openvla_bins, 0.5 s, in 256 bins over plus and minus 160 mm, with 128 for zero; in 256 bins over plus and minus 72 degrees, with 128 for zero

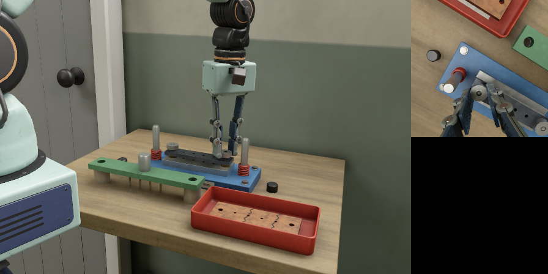R 43 20 805, -3 95 32, -91 11 -41, 25. Base. Camera 355, 3 -95 -31

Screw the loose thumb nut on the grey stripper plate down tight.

128 128 128 129 111 122 72 128 128 128
